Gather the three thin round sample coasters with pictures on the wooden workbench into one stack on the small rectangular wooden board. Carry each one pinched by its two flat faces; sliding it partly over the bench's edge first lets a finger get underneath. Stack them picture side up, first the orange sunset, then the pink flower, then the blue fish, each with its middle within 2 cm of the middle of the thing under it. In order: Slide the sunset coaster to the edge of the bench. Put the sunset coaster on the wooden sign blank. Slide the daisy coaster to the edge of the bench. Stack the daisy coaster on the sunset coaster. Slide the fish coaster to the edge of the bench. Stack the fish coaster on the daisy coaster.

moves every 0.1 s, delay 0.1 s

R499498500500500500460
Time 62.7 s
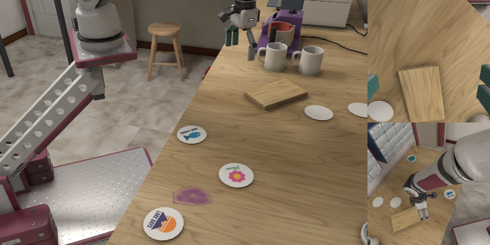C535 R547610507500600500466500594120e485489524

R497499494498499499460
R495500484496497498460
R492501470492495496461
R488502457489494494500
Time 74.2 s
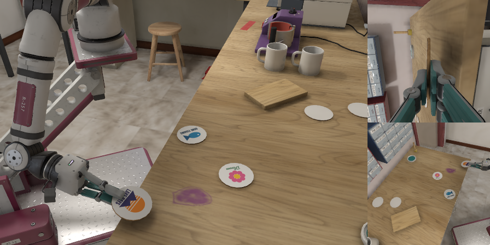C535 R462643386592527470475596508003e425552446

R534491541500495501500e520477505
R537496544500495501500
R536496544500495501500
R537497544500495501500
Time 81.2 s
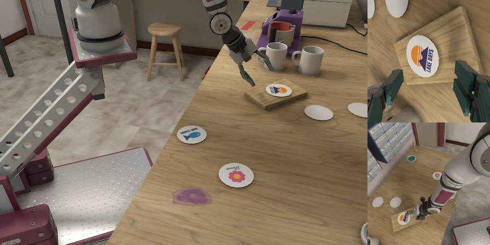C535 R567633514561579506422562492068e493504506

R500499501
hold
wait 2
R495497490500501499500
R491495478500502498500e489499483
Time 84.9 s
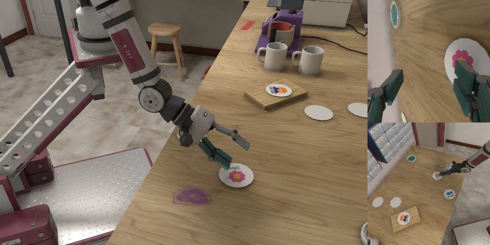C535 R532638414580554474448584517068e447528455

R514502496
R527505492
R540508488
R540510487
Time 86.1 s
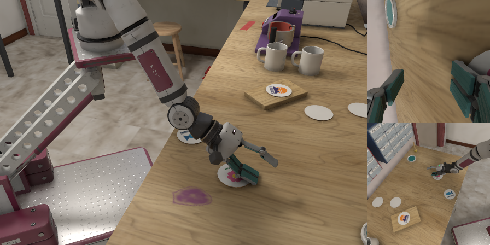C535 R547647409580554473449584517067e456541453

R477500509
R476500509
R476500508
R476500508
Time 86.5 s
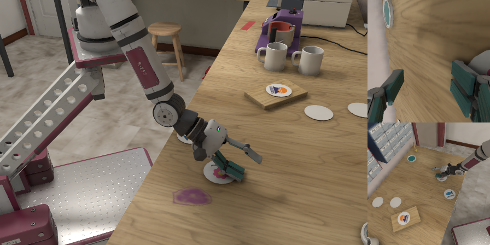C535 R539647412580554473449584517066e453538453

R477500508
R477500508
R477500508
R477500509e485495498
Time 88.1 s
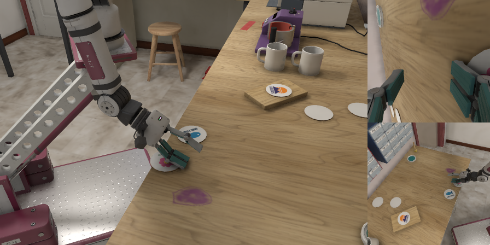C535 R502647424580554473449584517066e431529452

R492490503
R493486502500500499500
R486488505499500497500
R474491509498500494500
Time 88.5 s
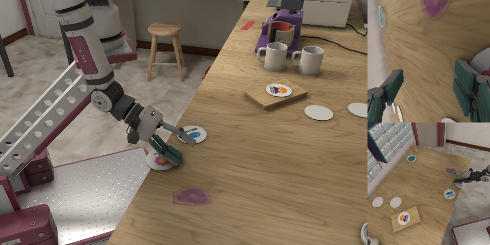C535 R497643425581553473450585516068e428525454

R462495513497500491500
R455497516497499490500e456515496
R453498516497499489500e453518498
R457504515497500489500e456526497
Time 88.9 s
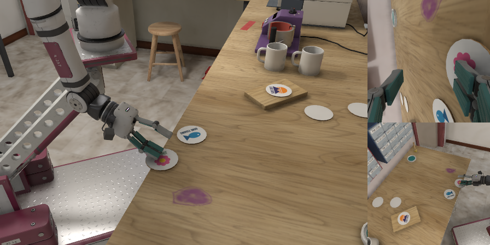C535 R482642430586542471460591513068e416528453

R463515513496500489500
R471521510497500491500
R482520507498500493500
R491512503
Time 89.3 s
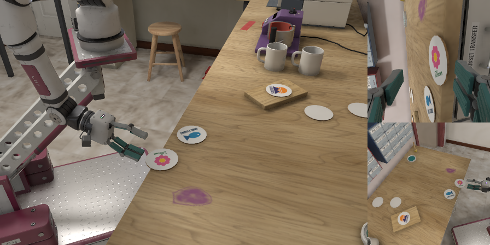C535 R467649435591528470473596509068e399542451

hold
R499499501500500500500
hold
hold
R500499500
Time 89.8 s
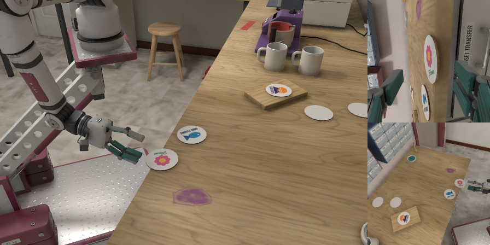C535 R466651436592526469475597508068e397548451

hold
R500500499
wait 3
R505498498
R511498496
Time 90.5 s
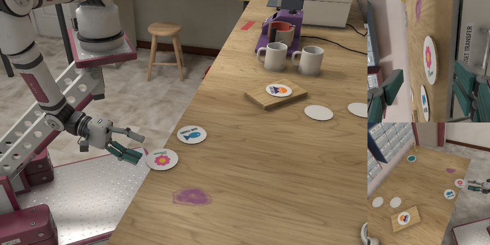C535 R466651435592526469475597508068e398548451

R517498495
R520498494
R518498494
R513498496
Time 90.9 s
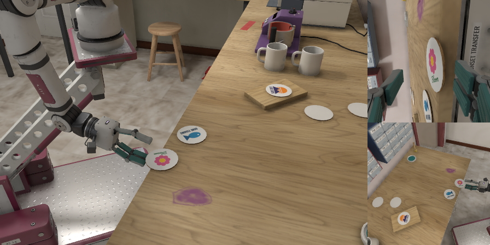C535 R474651433592526470475597508068e402548449

R508498498
R503499500
hold
R500499501500500500460
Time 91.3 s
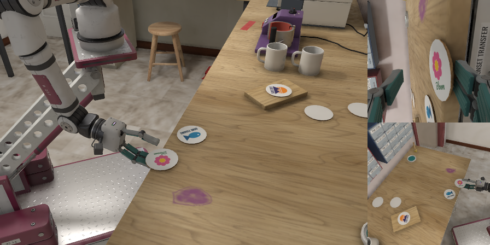C535 R477651432592526470475597508068e404548449

R500498501500500500460
R500498500500500500460
R499499500500500500460
R499499501500500500473
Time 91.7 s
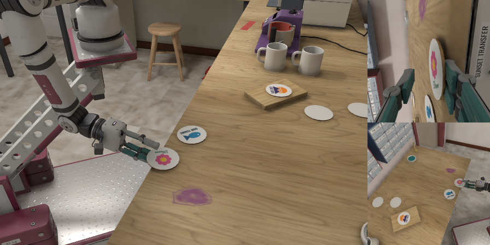C535 R477651432592526470475597508027e404548449

hold
hold
hold
hold
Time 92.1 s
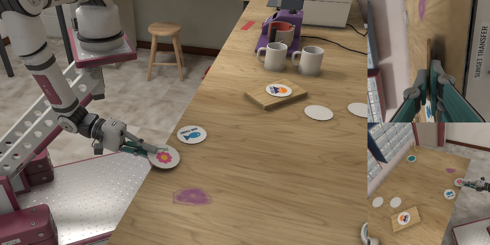C535 R477651432592526470475597509003e404548449

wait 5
R500488501e496491503
R502478502
R511472505499498500500
R524472509499496500500
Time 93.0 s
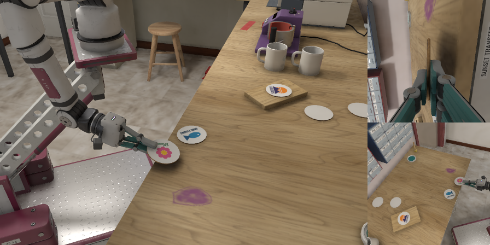C535 R479644433592526470475597508003e404541451

R536480514500495501500
R545490518500494501500
R550494521500493501500e532497497
R548496522500493502500e531498498
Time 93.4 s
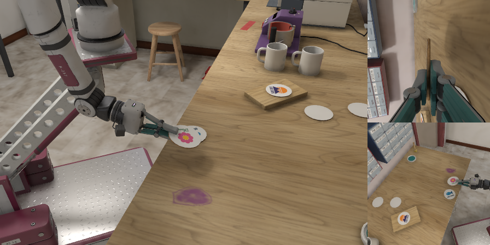C535 R494639438593527477473596506003e413536450

R547495526500493502500e532497499
R546495530500493502500e534498500
R543495533500494502500e533498502
R540495535500494501500
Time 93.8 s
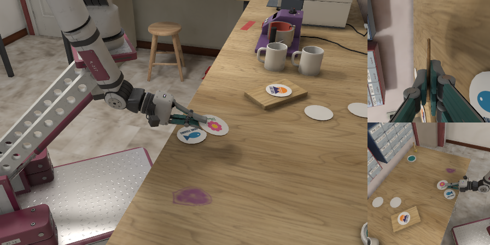C535 R515637450594530487470595503003e427535450

R538495537500493501500
R537495539500493502500
R535495541500493502500e533498507
R532495543500493501500e531499507
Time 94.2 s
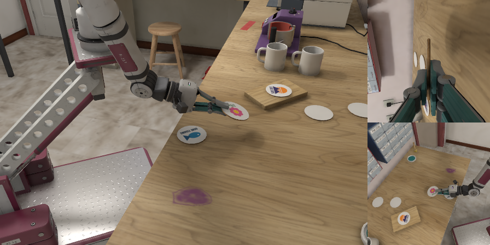C535 R533636468594533497467594500003e446534452

R530495545500493501500e533499509
R530495545500493502500e533497511
R531495544500493502500e533497513
R533495543500492502500e534497515
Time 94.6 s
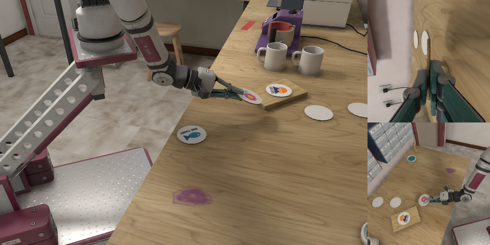C535 R547634487593535507465594496003e460533457

R535495541500492502500e534497517
R536494537500493502500e531498517
R538495535500493502500
R537495533500494501500
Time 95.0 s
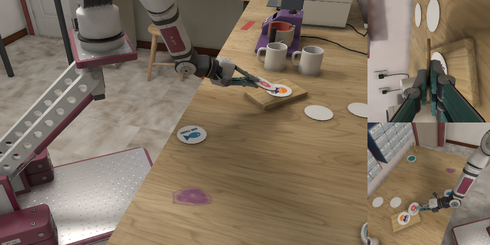C535 R561633502591538516463593493003e471533462

R529496526500495501500
R520496518500496501500
R510497509
hold
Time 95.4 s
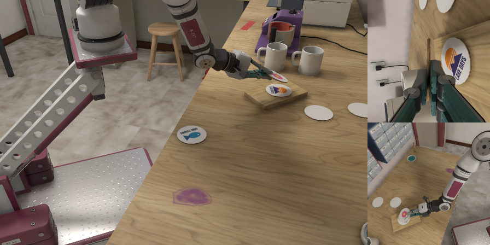C535 R572632512589539523462592490003e481532469

hold
R498498500
R499499500
R504505501
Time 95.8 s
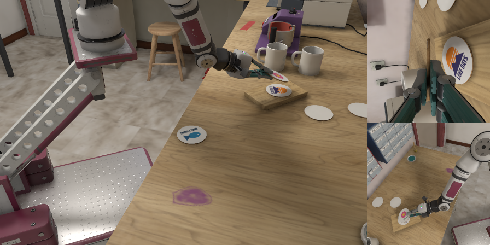C535 R573632512589539523462592490003e482532470

R509513503e509517500
R511518504e511521500
R511518503
R507514502
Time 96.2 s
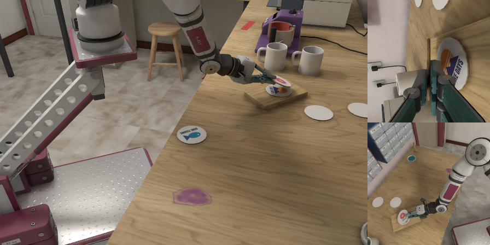C535 R577640513589539523462592490003e486540470

R503509501
hold
hold
R499498501
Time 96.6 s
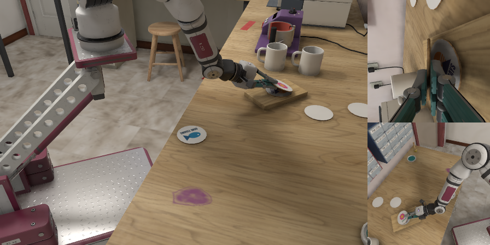C535 R578643514589539523462592490003e488543470

hold
R499499500500500500520
hold
R499498500
hold
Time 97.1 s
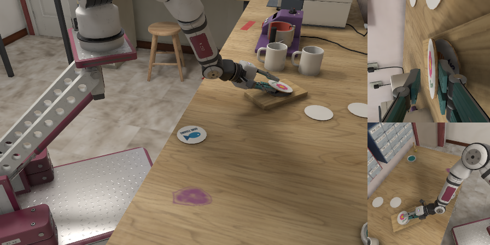C535 R578643514589539523462592490026e488543470

hold
R500499501499500504500
R500500501498500508500
R499500501497500513500e506476514
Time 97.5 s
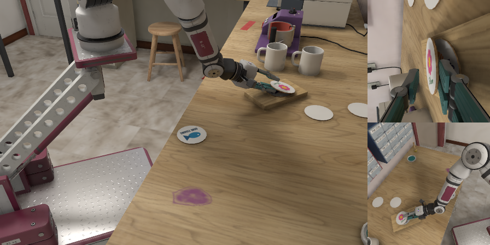C535 R578643514587544522457590489026e489540473

R498502500496500517500
R498501500495500519500
R497500499495500519500
R493499499495500518500
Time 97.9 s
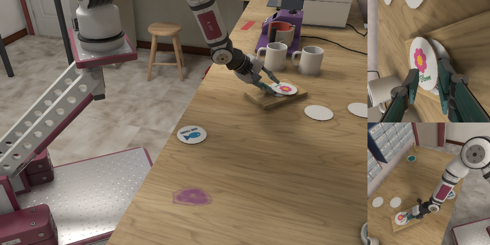C535 R578644513572567519435574483026e493527483

R490497498496500516500
R485486497497500511500
R481476496498500506540
R482473496499501502540
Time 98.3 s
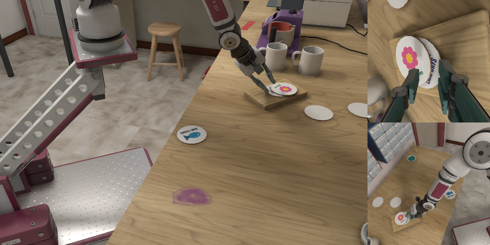C535 R573641512560578516424562481026e493518489

R487477497500500500540
R493486499500500500529
hold
hold
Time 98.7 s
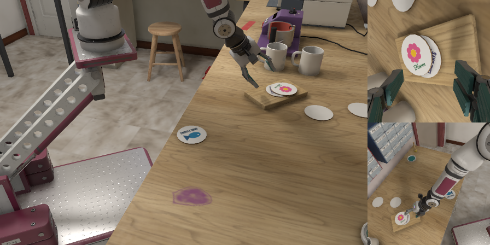C535 R568633511560579515424562481068e487509491

hold
R499498500
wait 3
R509500502500500499500
R521501505500500497500
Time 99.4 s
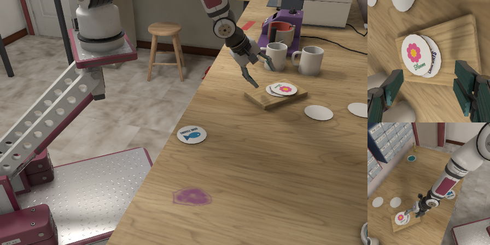C535 R570633511560578515424562481068e487510491

R535502509501501496500
R545503511501502495500e522522506
R551504512501502494500e526526510
R551504511501502494500e526526513
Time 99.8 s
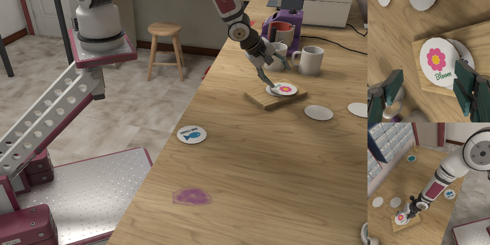C535 R588635516566574515428567483068e497519494

R551504512501502494500
R549505512501502494500
R538503508501502494500
R526505506501502496500
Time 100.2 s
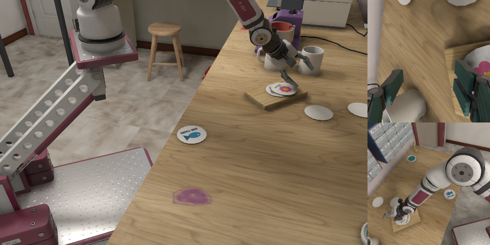C535 R609638520572568515433573486068e506531499

R513507503
R503508501
R496505499
R493500499
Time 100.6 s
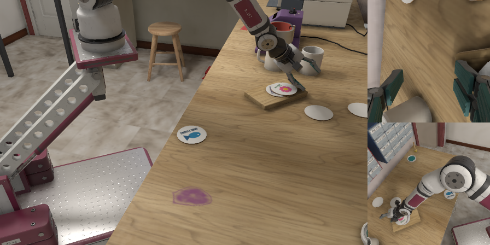C535 R612642521573567514434574487068e509535500

R491498498
R491498498
R491499499
R491499499
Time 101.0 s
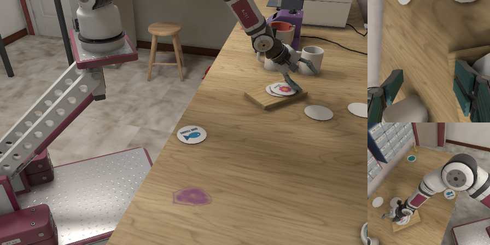C535 R609642520573567514434574487068e508534499

R491498499
R492497499
R496492499
R498487500
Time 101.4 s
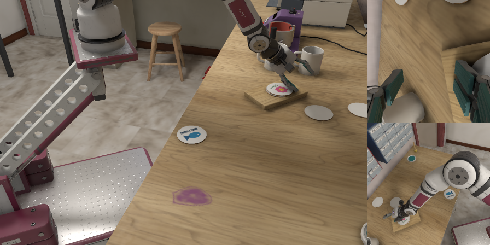C535 R606641520573567514434574487068e507532498

R489485499
R476487496
R462489493e480481484
R453491492
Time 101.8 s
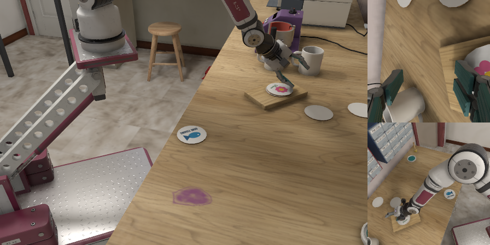C535 R596636518573567514434574487068e501524495

R449492490
R451493493
R461493494
R473495496
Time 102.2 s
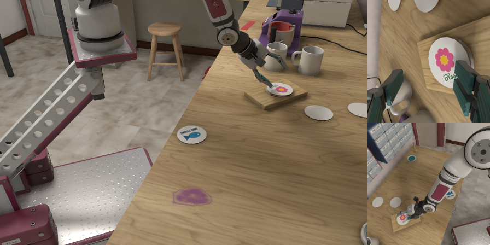C535 R576633514573567514434574488068e491515490

R486497498
hold
hold
hold
R492497494500501499500
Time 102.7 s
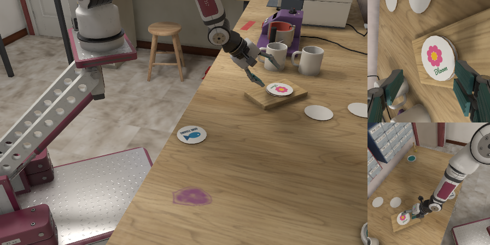C535 R573633513573567514434574488068e489514489

R482495487500502499500
R471494478500504498500e479493484
R464493472500505497500e473493480
R460493468500506497500e470493479
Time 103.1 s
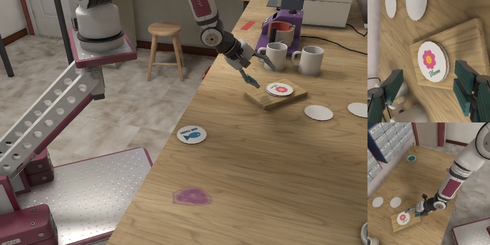C535 R566632508574566511435575490068e484512485

R459495466500507497500e469496478
R463497463500507497500
R466499459500506497500
R466501458500506497500
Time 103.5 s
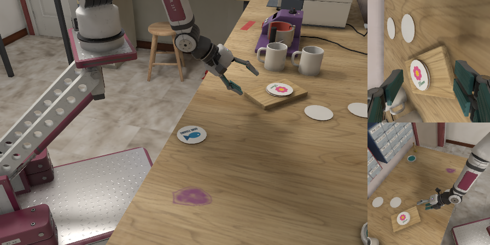C535 R548630491578562503438578497068e467510474

R464503460500507497500e467506478
R461504464500507497500e465507478
R458505468500506498500e464508480
R456507470500506498500e463509482
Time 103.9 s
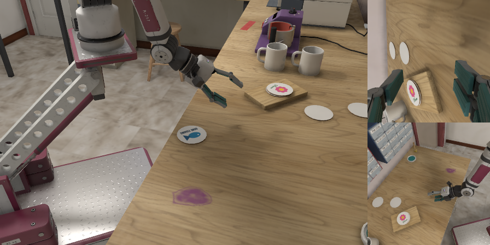C535 R534631476581559496441581502068e456512467

R455508473500506497500
R454510476500506497500
R456509478500505497500
R465508484500504498500e471511489
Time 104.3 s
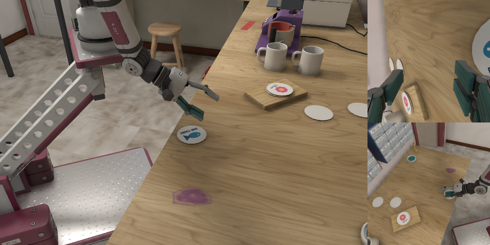C535 R512636462582556488445583508068e437518458

R476505489500503499500e479508493
R488502495
R496500499
hold
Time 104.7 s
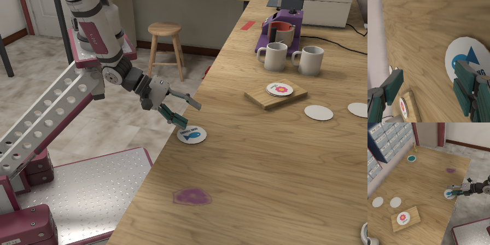C535 R504638458583554485447584510068e431520456

hold
R510501499
R522504496
R536507493
R543509492e530514498
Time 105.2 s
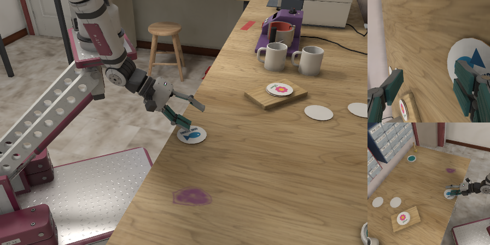C535 R510640457583554486446584510068e438522456

R537510494e526515498
R526510496e520514498
R512511498e511514496
R502511500e504513496
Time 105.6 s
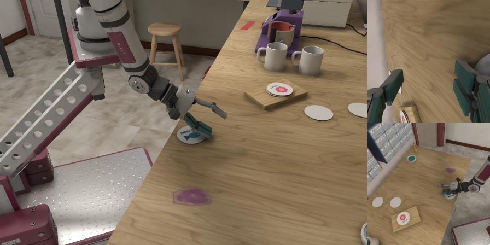C535 R524645454583554486446584509068e446529454

R494506501e498508497
R489503502
R482501504
R479500505
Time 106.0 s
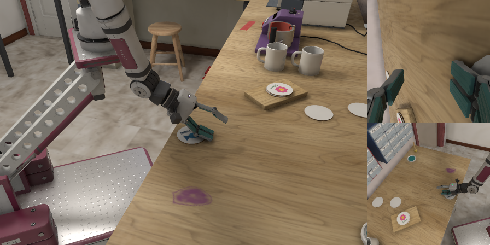C535 R522647455583554485447584509066e444530454

R478500504
R479500504
R481500504
R483498504
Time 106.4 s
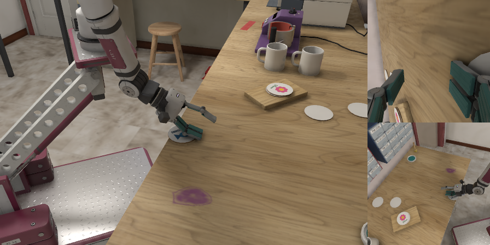C535 R513647456583554485446584509066e439530453

R490493502
R495488501e493491503
R490486502500500498500e485493501
R479489504499499495500e475500497
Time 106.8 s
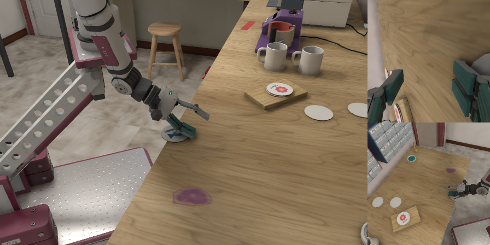C535 R509644457583554485447584509068e435526454

R467493505498498492500e463510494
R456497507499498490500
R452497508499498489500
R452499508498497489500
